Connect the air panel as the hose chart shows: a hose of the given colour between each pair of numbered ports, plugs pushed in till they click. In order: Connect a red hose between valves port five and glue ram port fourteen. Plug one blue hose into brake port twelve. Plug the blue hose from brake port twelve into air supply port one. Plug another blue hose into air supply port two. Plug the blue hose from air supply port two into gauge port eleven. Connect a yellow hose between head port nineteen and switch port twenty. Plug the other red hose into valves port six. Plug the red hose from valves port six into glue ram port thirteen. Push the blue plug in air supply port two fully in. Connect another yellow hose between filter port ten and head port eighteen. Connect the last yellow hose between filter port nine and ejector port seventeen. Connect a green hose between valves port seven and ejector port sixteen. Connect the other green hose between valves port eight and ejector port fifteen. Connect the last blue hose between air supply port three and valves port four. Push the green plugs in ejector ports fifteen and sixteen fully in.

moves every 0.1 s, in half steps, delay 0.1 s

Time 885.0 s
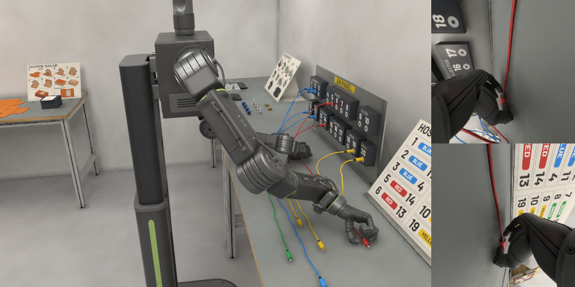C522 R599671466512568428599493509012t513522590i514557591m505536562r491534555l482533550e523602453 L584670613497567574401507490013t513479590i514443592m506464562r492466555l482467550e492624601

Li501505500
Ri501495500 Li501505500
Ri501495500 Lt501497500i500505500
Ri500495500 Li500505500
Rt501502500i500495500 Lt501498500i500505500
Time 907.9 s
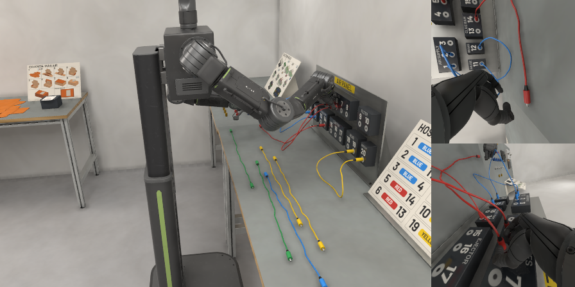C522 R617617622558581510491494599013t514521591i514557591m506537561r492533554l482532551e545596542 L555658715535568564410506543014t514479591i514442591m505463562r492466555l482468550e448610687

R420462459500508500500l500500499
R398466443498512499500l500501498
R388478424499516497500l500500498
R390490410499520497500
R395504397499524497500
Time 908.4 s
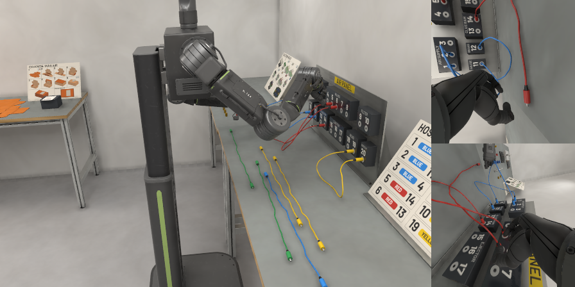C522 R605611615559580508495494600013t514522591i514557592m506537562r492534556l482533552e540601531 L555658715535568564410506543014t514479591i514442591m505463562r492466555l482468550e448610687

R403512389497526497500
R407518384497528497500
R412524382497530497500
R429530378497534497500e394510409
R447538375495536496500e393502413
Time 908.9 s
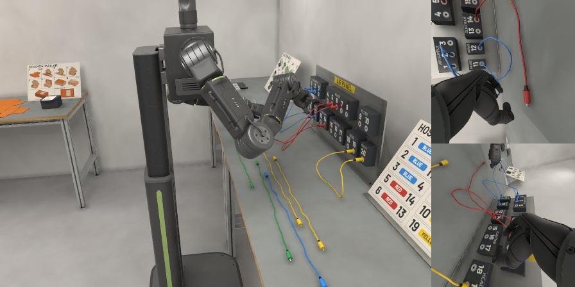C522 R584613592562578496514495599013t514522591i514557592m506537562r492534556l482533551e523607511 L555658715535568564410506543014t514479591i514442591m505463562r492466555l482468550e448610687

R474540368495540496500e401492421
R493540363496542494500
R505534360494544493500
R507530356494546493500
R503524354495548491500
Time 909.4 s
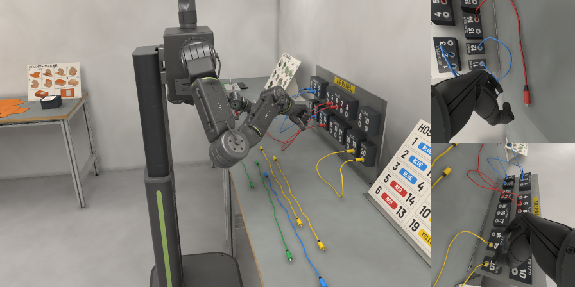C522 R579619569561577480536495593013t514522591i514557592m506537562r492534556l482533551e503606495 L555658715535568564410506543014t514479591i514442591m505463562r492466555l482468550e448610687

R499520355495550491500
R495516353495550491500
R493512353493550491500
R493510354492550493500
R494510357494550493500
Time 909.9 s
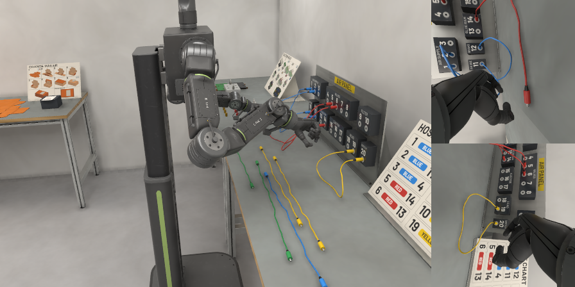C522 R579624537554573457566495575013t514522591i514557592m506537562r492534556l482533551e489599485 L555658715535568564410506543014t514479591i514442591m505463562r492466555l482468550e448610687

R498514363494548493500
R501518371494546493500
R504516394494538493500
R504512422496528494500
R501508449497518497500
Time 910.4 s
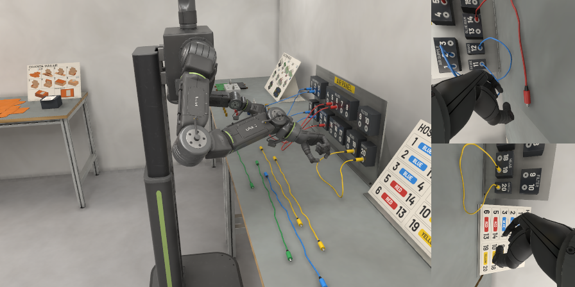C522 R579627510541569440585493551013t514522591i514557592m506537562r492534556l482533551e479597484 L555658715535568564410506543014t514479591i514442591m505463562r492466555l482468550e448610687

R499506470498512499500
hold
hold
R499500497
hold
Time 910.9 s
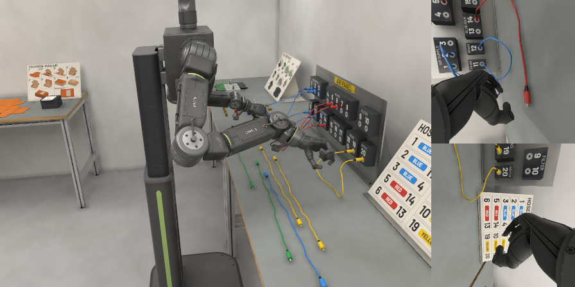C522 R579628504537568436590493544013t514522591i514557592m506537562r492534556l482533551e478598485 L555658715535568564410506543014t514479591i514442591m505463562r492466555l482468550e448610687

hold
hold
hold
R499500502
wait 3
L498506499500488500500
L498512499500476500500
L498518499501462498500
L499520497503456499500
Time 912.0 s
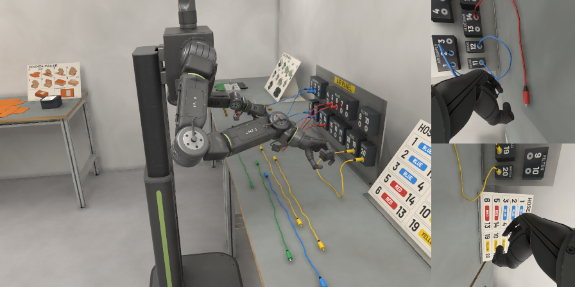C522 R580628504537568436590493544013t514522591i514557592m506537562r492534556l482533551e478598485 L555659715532568566408506538014t514479591i514443591m505463562r492466555l482468550e449612683

L497522497502452501500
L497524497502450501500e556546378
L496524498500450500500e561534393
R499498502 L496526498500454500500e559524414
L498532499500466500500e544514445
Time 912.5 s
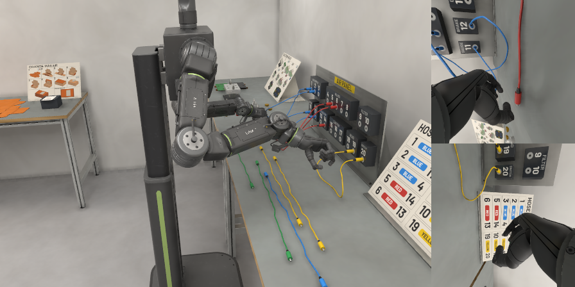C522 R580628503537568436590493544013t514522591i514557592m506537562r492534556l482533551e478598485 L554663715511568573401507508014t514479591i514443591m505463562r492466555l482468550e458623660

L499536497e526508478
L498532499e511502500
L498526499500496500500e503500508
L497516501e501500509
hold
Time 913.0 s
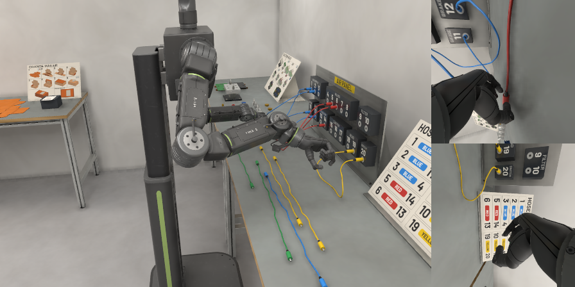C522 R580628504537568436590493544013t514522591i514557592m506537562r492534556l482533551e478598485 L554670715500568574400507493014t514479591i514443591m505463562r492466555l482468550e463625655

hold
Lt501499500
hold
hold
L499502502t501495500i500505500
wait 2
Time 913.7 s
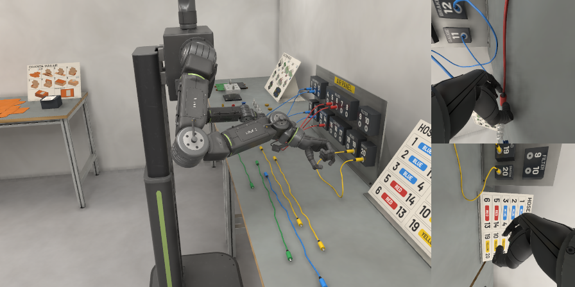C522 R580628504537568436590493544013t514522591i514557592m506537562r492534556l482533551e478598485 L554670715499568574400507493013t513479590i514443591m505463562r492466555l482468550e463625655

Li501505500
Li501505500
Lt502498500i501505500
Li500505500
Lt501497500i501506499
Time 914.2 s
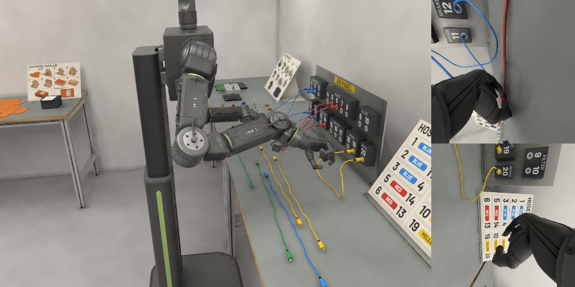C522 R580628503537568436590493544013t514522591i514557592m506537562r492534556l482533551e478598485 L554670715499568574400507493005t514474590i515449592m505463562r492466555l482468550e464625655

Lt501499499i500503498
Lt501495498i501506496m500500499r500500498l500499499
Lt502492497i502509495m501500497l501500498
Lt502491497r500500497
L497498501m500500497l501500498
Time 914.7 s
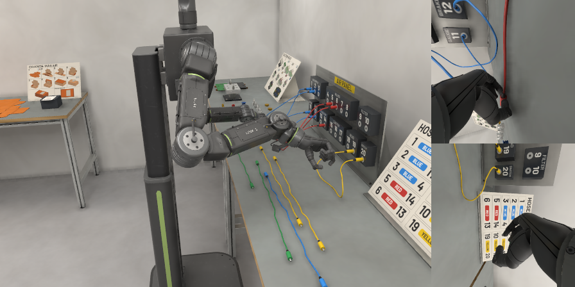C522 R580628504537568436590493544013t514522591i514557592m506537562r492534556l482533551e478598485 L554671715499568574400507493003t514473590i515451591m505463561r492466554l482467549e464625655

L497492501i501509495m500500497r500500498l501500498e494498510
L499480497r500500498e487494521
L499460493t501493497i500508496m500500497r500500498l500500498e480492533
L500436489t501496498i500506497r500500498l500500498e473486551
L499414487i500505498m500500498r500500498e471484561
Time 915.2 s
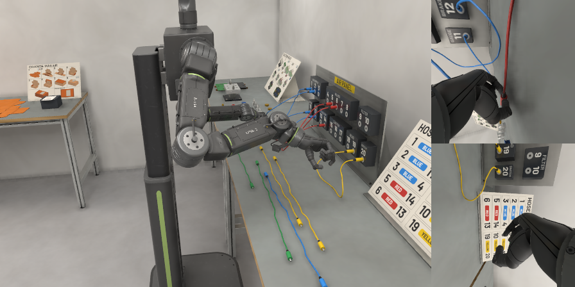C522 R580628504537568436590493544013t514522591i514557592m506537562r492534556l482533551e478598485 L554669715499568574400507493003t514472590i516452592m505463557r492466551l483467547e462624658

L500400483i501506498r499499498l500499499e476484553
L499398482t500494498i501506497m500499499l500499499
L500416485t500493497i501507496m500499499
L499446491t501492497i502508496r500499499l500499499
Lt501491496i502509495m500500499
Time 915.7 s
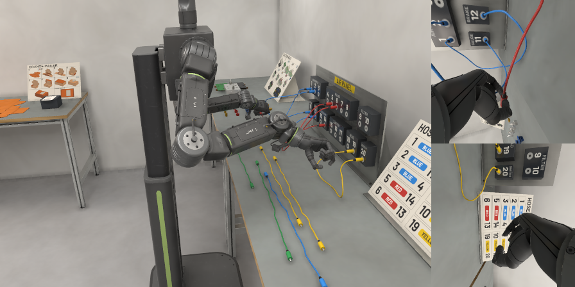C522 R580628504537568436590493544013t514522591i514557592m506537562r492534556l482533551e478598485 L554650711499568574400507493003t514473591i515452592m505462554r491466549l482466544e458622667

Lt501494498i501506497r500499499l500499499
Lt501495498i500505497
Lm500500501r500499500
Ll500500501
Lr500500501
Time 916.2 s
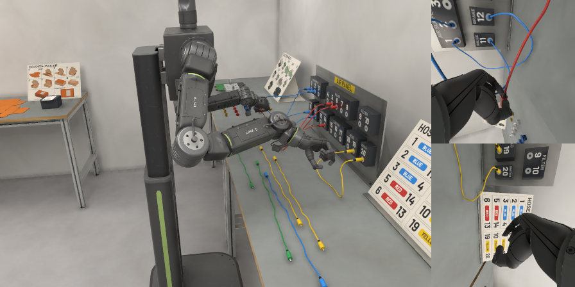C522 R580628504537568436590493544013t514522591i514557592m506537562r492534556l482533551e478598485 L554647711499568574400507493003t515473591i515452592m505462553r492465547l482465543e458621667

hold
L498500504
hold
hold
L499500502
hold
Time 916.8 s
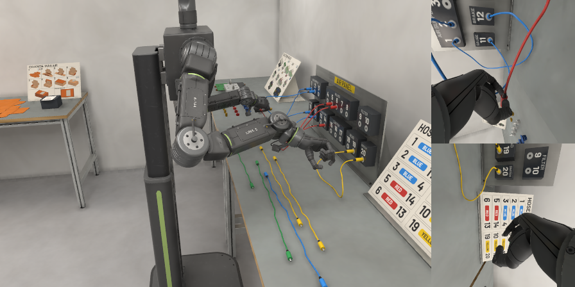C522 R580628504537568436590493544013t514522591i514557592m506537562r492534556l482533551e478598485 L554647711499568574400507493003t515473591i515452592m505462554r492465548l482465544e458621667

hold
L501498492500506500500
L506496481499514502500
L513492464499528502500
L519490449497540503500
L522488440495548502500
L524488436494552504500t500494498i501506497
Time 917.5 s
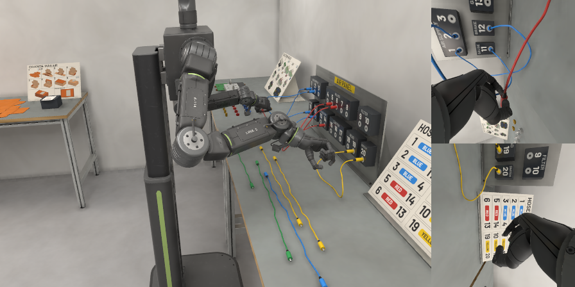C522 R580628504537568436590493544013t514522591i514557592m506537562r492534556l482533551e478598485 L556646707507568573400506505003t515473591i515452592m505462554r492465548l482465544e456620671

L525488434494554504500t500493497i501507497r500499499l501500499
L525488434494554504500t501492497i502508496m500500499
L525486433495554502500t501491496l500500499
L525486434495554502500i502509495
L525486434494554504500t501490495i501510494
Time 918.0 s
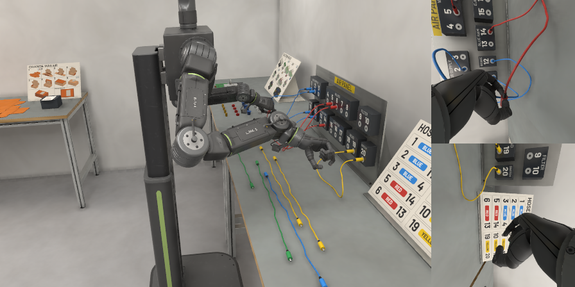C522 R580628504537568436590493544013t514522591i514557592m506537562r492534556l482533551e478598485 L562644693530571564408504539003t514473591i516452592m505462553r492464548l482465543e455614684

L527486433494554504500r500500499
L527486433494554504500
L527486433494554504500t502490496
L527486433494554504500
L528486436494554504500
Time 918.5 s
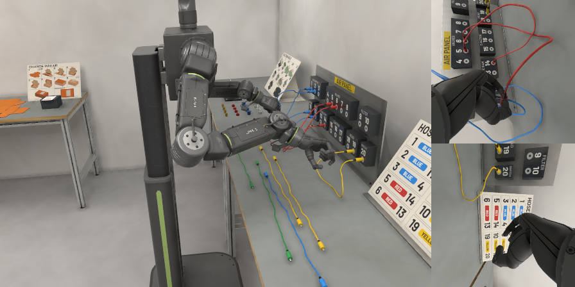C522 R580628504537568436590493544013t514522591i514557592m506537562r492534556l482533551e478598485 L569642680549573548428503569003t514473591i516452592m505462553r492464547l481465543e461605699

L528486436494554504500
L528486436494554504500
L531488439494554504500
L540492445494552504500
L563504461496548505500
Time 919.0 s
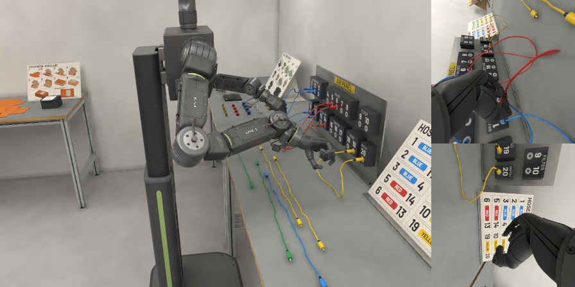C522 R580628504537568436590493544013t514522591i514557592m506537562r492534556l482533551e478598485 L575640665560576525457504590003t514473591i516453592m505462553r492464547l481465543e476595710

L589518478497542503500e609490488
L611532492497536503500e614514460
L624538499496532500500
L618534501496526500500
L601530500496518498500
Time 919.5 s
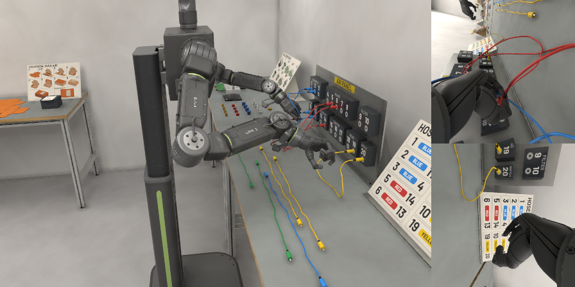C522 R580628504537568436590493544013t514522591i514557592m506537562r492534556l482533551e478598485 L593644660562578507484505599003t514473591i516453592m505462553r492464547l481465543e497593707

L571522501
L545514501
L525508502
L514504502t501491496i501508496
Lt501494497i500506497
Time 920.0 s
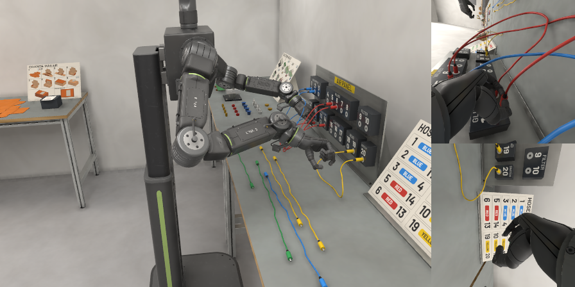C522 R580628504537568436590493544013t514522591i514557592m506537562r492534556l482533551e478598485 L607649661563578500492507599003t514473591i516453592m505462553r492464547l481465543e509597697

Lt501495498i500505498r500500501
Lm500500501l501500501
Li501505497
hold
hold
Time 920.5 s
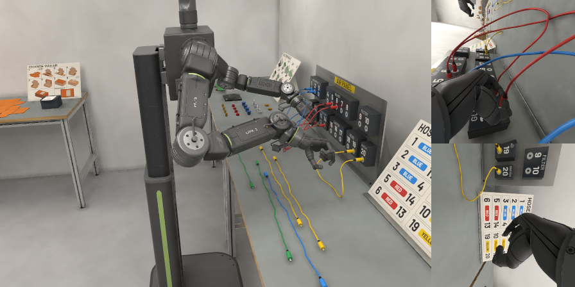C522 R580628504537568436590493544013t514522591i514557592m506537562r492534556l482533551e478598485 L609649661563578500492506599003t514473591i515452592m505462554r492464548l482465544e510598696

L505494504501500498500
L512492507502500496500
L517490507
L516494504
L512496503
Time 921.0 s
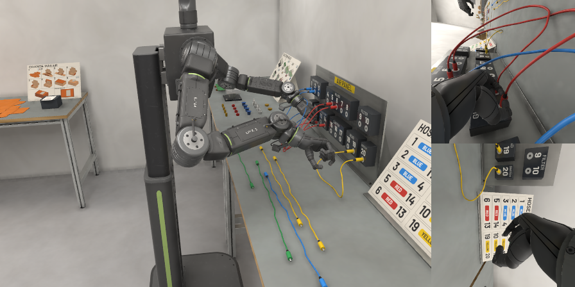C522 R580628504537568436590493544013t514522591i514557592m506537562r492534556l482533551e478598485 L610649661564577501492506599003t514473591i515452592m505462554r492464548l482465544e511597695

L510498502
hold
hold
Li501507497
Lt500493497i501508496
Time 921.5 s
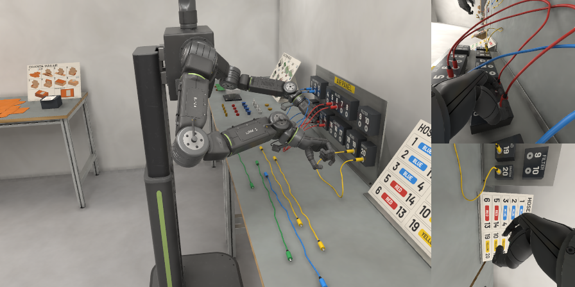C522 R580628504537568436590493544013t514522591i514557592m506537562r492534556l482533551e478598485 L612648661564577501492506599003t514473591i515452592m505462554r492464548l482465544e513597694

Lt501492497i502508496m500500499l500500499
Lt501491496i502509495r500500499
Lt501490496i502510495
Lt501486493i502514491
Lt502480488i503519486
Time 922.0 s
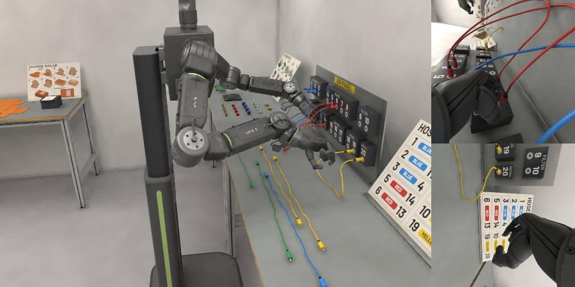C522 R580628504537568436590493544013t514522591i514557592m506537562r492534556l482533551e478598485 L612648662564577501492506599003t514473591i516452592m505462553r492464547l482465543e513597694

L500498500t503478486i504521483
hold
hold
hold
hold
